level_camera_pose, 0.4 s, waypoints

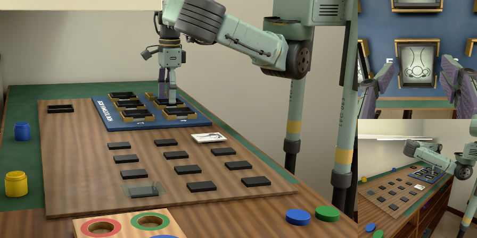R -22 352 1508, 1 100 0, -27 0 96, 70. Base. Camera 1209, 1 27 96, 100 -2 0
R495588627501600500473500596070 B500500500

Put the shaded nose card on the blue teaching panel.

R500583612501600500472500596070
